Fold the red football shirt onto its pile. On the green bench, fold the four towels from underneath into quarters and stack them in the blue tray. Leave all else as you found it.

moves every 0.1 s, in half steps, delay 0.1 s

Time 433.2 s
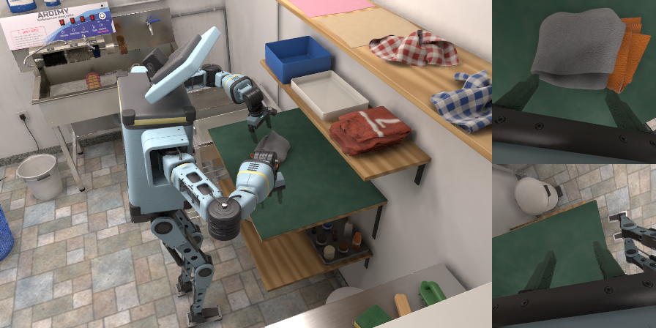C539 R508771519508600503403509478059e473711448 L505778642517598506439516422105e445725697

L488498501502534502497
L490500502504534499500
L492500502504534499500
L492500502502534500500
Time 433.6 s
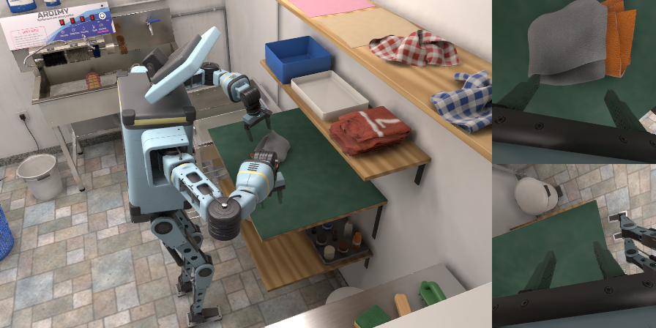C539 R508771519508600503403509478059e473711448 L502778643518598503421516441102e443724700

L494500501502534500500
L492502502502534502500
L492502500502534502500
L492500500504534499500
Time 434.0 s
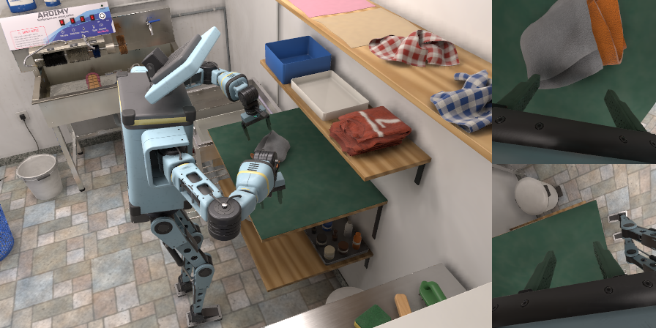C539 R508771519508600503403509478059e473711448 L500778643518598500409517463102e441724702

L492500502504536499500e492488508
L492500502502536500500
L492500502502534500500
L492502500502534500500
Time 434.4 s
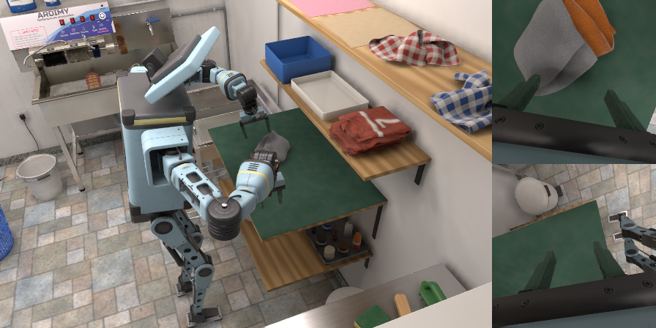C539 R508771519508600503403509478059e472711448 L499778643518598498402518489102e439722703

L492500502504534499500
L492498502504534499500
L492500502502534500500
L492500502502534502500
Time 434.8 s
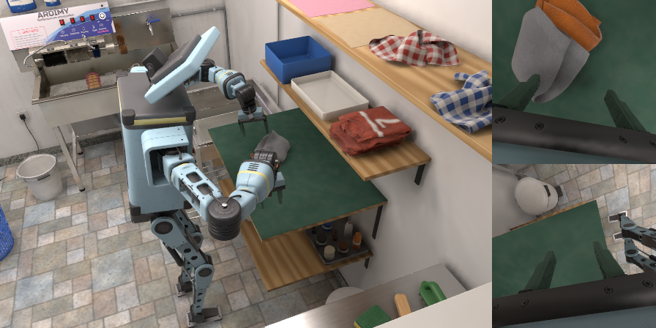C539 R508771519508600503403509478059e473711448 L497778643518598495403518515102e437721705

L492500502502534502497
L494500501502528500500
L494500501502518500500
L496500501502510500500
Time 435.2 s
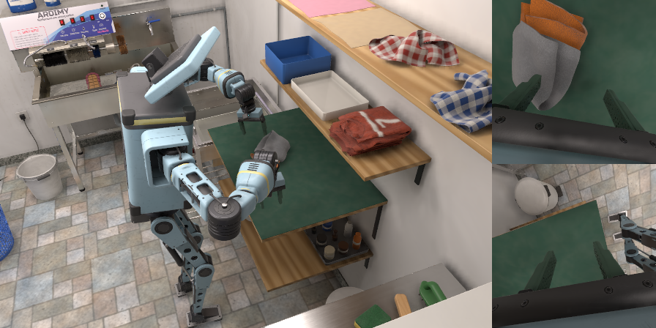C539 R508771519508600503403509478059e473711448 L495778644516598492409518538099e436721706

hold
hold
hold
hold
L507504494500500502494
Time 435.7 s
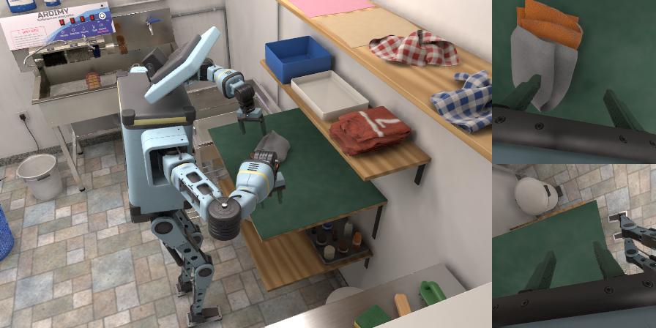C539 R508771519508600503403509478059e473711448 L495778644516598493411517543099e436721706

L515508486501500504479
L524514478504500507500
L531516475504500509485
L533518472504500509500
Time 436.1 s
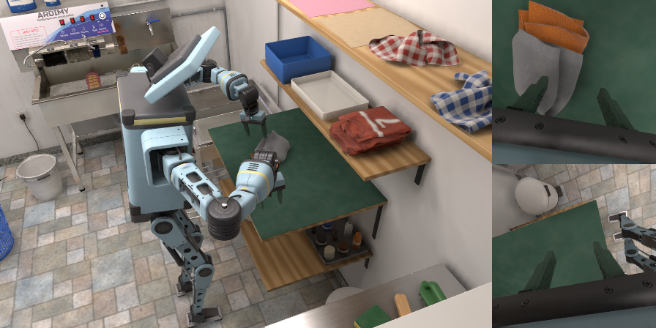C539 R508771519508600503403509478059e473711448 L499780641512599494411513543072e440722702

L531518475504498509486
L529520475504500509500
L526524478504500507500e536502461
L519532485503500505500
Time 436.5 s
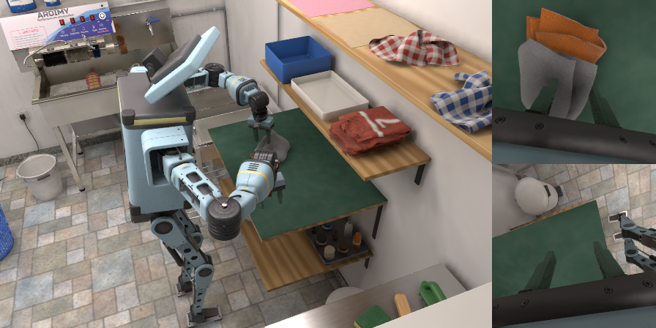C539 R508771519508600503403509478059e473711448 L505784635505600497410505543051e449723693

L514534491
L507532494
L504524499500500498497
L502514500
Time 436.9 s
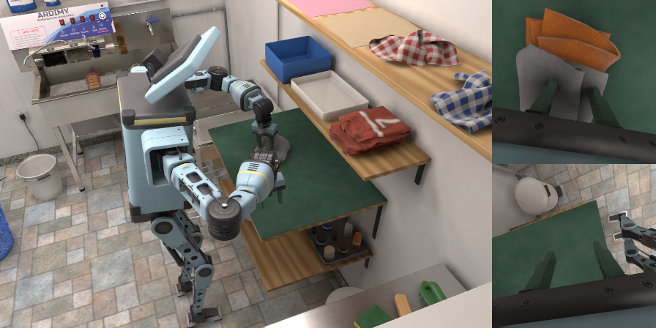C539 R508771519508600503403509478059e473711448 L508791633503600498410503543051e453726689

L500506500
hold
hold
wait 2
L500500500500500500497
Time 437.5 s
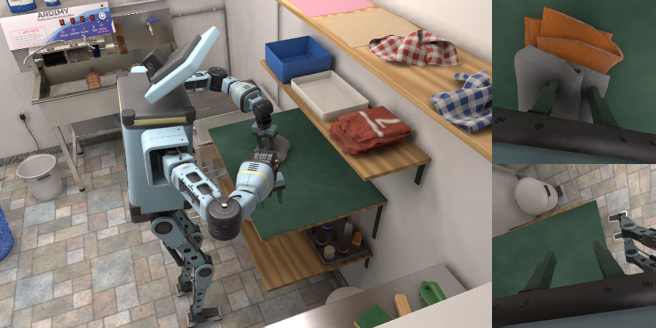C539 R508771519508600503403509478059e473711448 L508792633504600498410504543048e453727688

L498500500500500500508
L498500502500500500497
L498500502
L498500500500500502497
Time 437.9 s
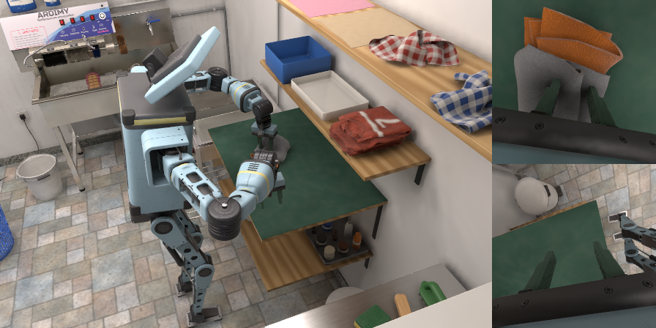C539 R508771519508600503403509478059e473711448 L508792633504600498410504543043e453727689

hold
L500500500500500500497
hold
L498502500500500500497
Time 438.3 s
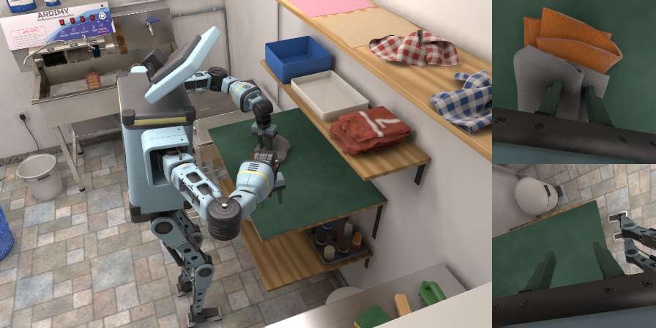C539 R508771519508600503403509478059e473711448 L508792633503600498410504543037e453727689

hold
hold
L500500500500500500497
hold
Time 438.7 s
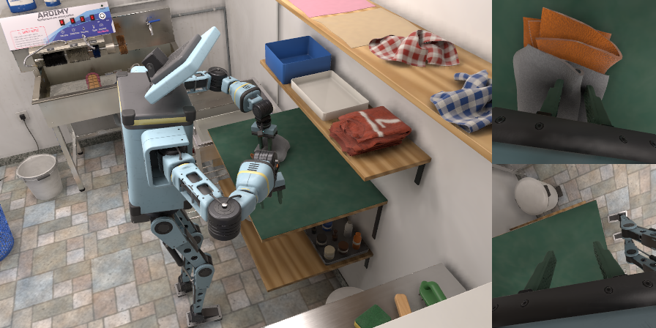C539 R508771519508600503403509478059e473711448 L508792633503600498410504543031e452727689

L498500502500500500497
hold
L498500500500500500497
hold
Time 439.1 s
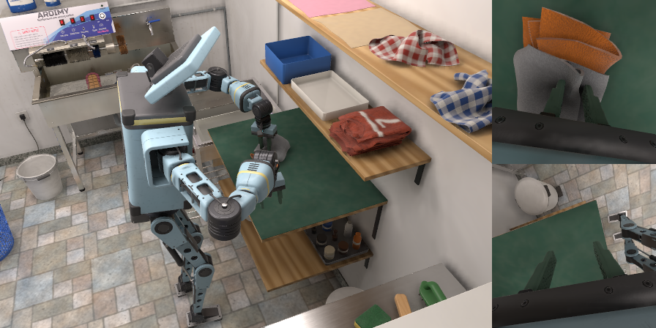C539 R508771519508600503403509478059e473711448 L507792633504600498410504543025e452727689

hold
L500502500500500502497
hold
L498500502500500500497
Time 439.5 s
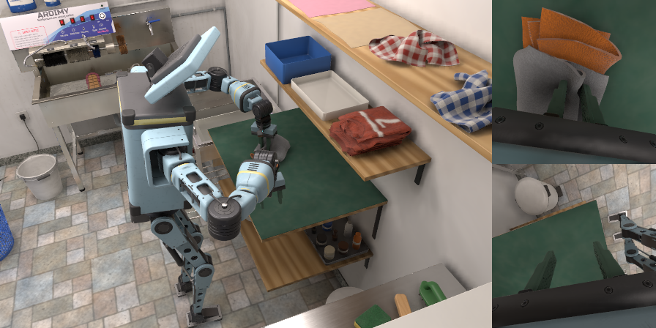C539 R508771519508600503403509478059e473711448 L507792633503600498410504543023e452727689

hold
hold
L500502500
L500502500500500500497
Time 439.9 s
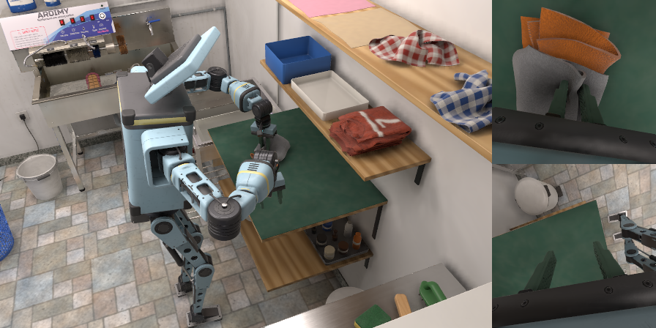C539 R508771519508600503403509478059e473711448 L507792634503600498410504543020e452727689

L498502500500500500508
L498500500500500500497
hold
L500500500500500502497
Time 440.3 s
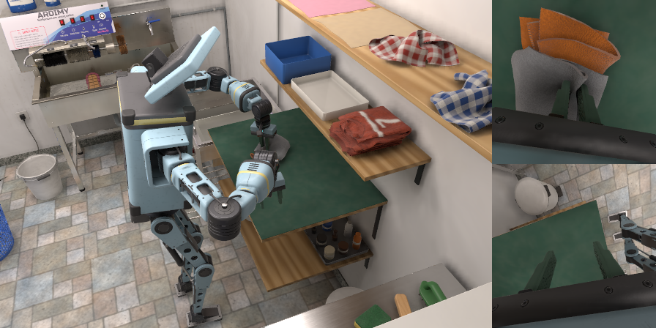C539 R508771519508600503403509478059e473711448 L507792634504600498410504543015e452727689

hold
L500502500500500500497
hold
L498500502500500500497
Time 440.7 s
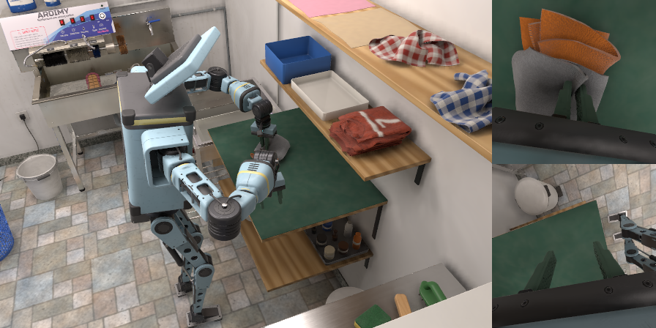C539 R508771519508600503403509478059e473711448 L507792633503600498410504543010e452727689

L500500502
hold
hold
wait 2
L496502501
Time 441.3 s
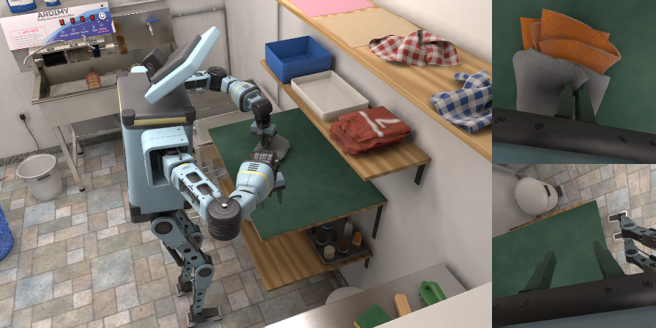C539 R508771519508600503403509478059e473711448 L507792634503600498410504543006e452727689

L495500503
L491496504
L486492503
L484492504
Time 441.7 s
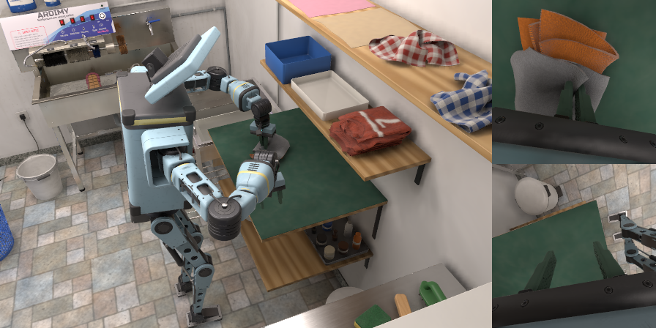C539 R508771519508600503403509478059e473711448 L506791634503600498410504543006e451726690

L482496504
L482498504
L482500504
L486500503
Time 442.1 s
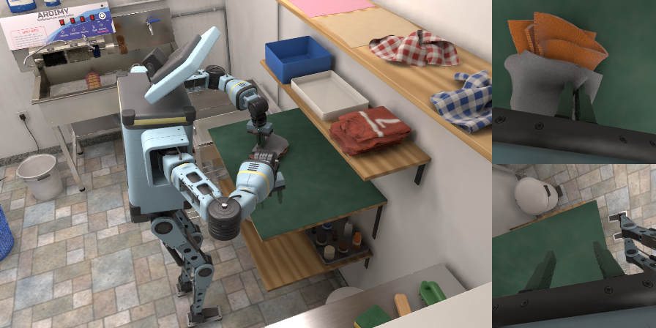C539 R508771519508600503403509478059e473711448 L502790635503600498410504543006e450726692

hold
hold
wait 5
L504500499500500500490
L509502496
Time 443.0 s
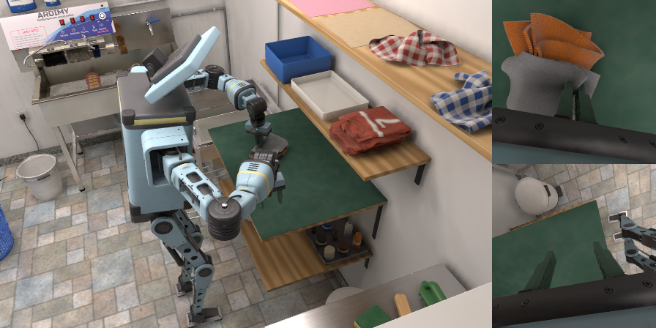C539 R508771519508600503403509478059e473711448 L501790635503600498410504543006e449726693

L513504493
L513504493
L511504495
L509502496500500500517
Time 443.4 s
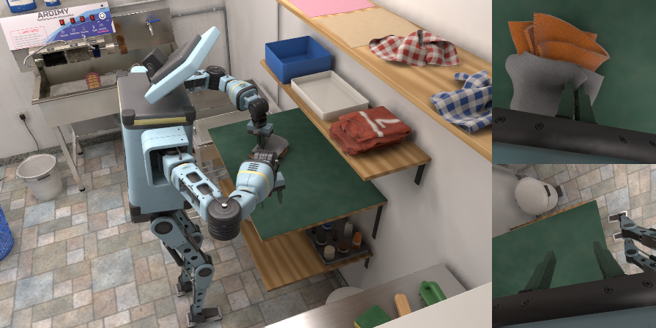C539 R508771519508600503403509478059e473711448 L503791634503600498410503543005e450726692

L504502499
L497500503500500498533
L491500504
L491498504500500500517
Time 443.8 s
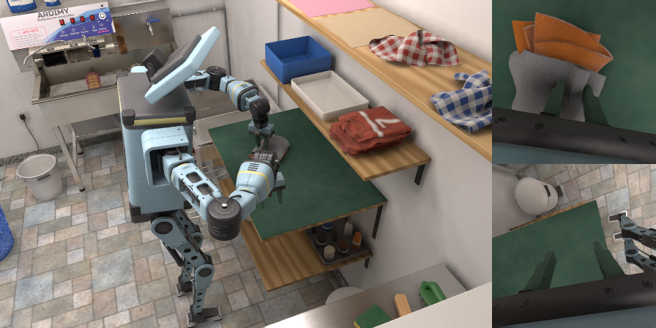C539 R508771519508600503403509478059e473711448 L504791634503600498410504543035e451726691

L491496504
L491492504
L493478504
L495464503500500500504
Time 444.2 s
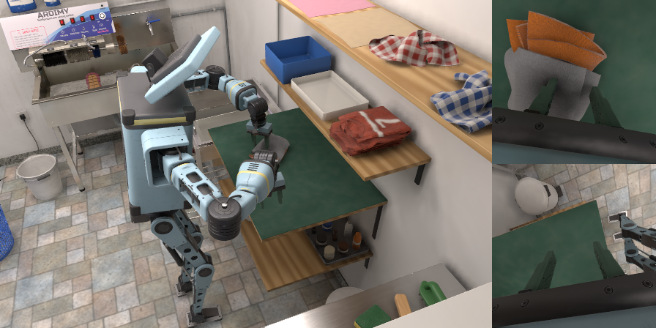C539 R508771519508600503403509478059e473711448 L502790635503600498410504543052e449726693

L497454503
L497452503
L498468500e503478503
hold
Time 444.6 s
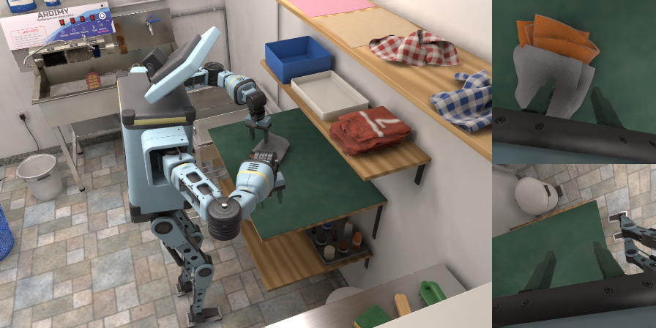C539 R508771519508600503403509478059e473711448 L501781635503600498410504543056e449722694

hold
hold
R500498520500496500500 L492496512502494498500
R499498543498492500503 L485490526503488493506
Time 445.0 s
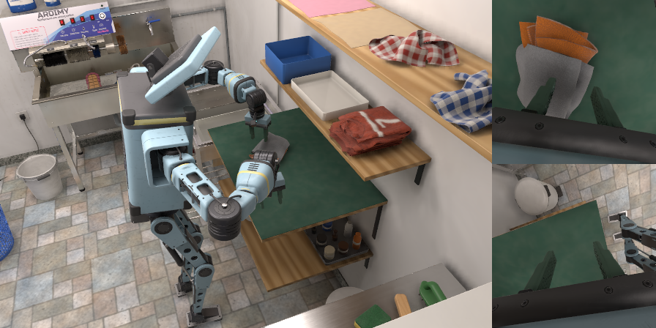C539 R508771519508600503403509478059e473711448 L501780635503600498410504543056e449720695

R499498568498486498500 L477486544502482489500
R501496586500482498503 L469482554502480489504
R499496595498480498500e574500574 L466480559503478487500
R499496595498480498500e571496580 L468480558503476487504
